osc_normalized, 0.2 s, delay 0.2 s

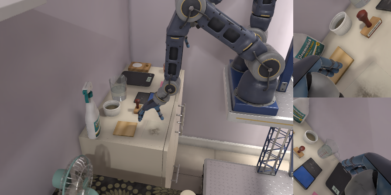R 551 -84 1139, 0 0 -100, 100 0 0, 81, tips 13 -10 103, 18 89 104, 3 90 105, -11 90 102. L 625 176 874, -11 0 -99, -99 1 11, 81, tips 13 10 103, 18 -89 104, 3 -89 105, -11 -90 102. Camera 445 1057 1580, 19 -81 -55, -98 -22 0

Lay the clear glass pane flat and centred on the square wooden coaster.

[0.000, 0.000, 0.000, 0.000, 0.000, 0.000, -1.00, 0.000, 0.000, 0.000, 0.000, 0.000, 0.000, 0.000, 0.000, 0.000, 0.000, 0.000, 0.000, -0.001, 0.000, -0.031, 0.000, 0.000, 0.000, -1.00, 0.000, 0.000, 0.000, 0.000, 0.000, 0.000, 0.000, 0.000, 0.000, 0.000, 0.000, 0.000]
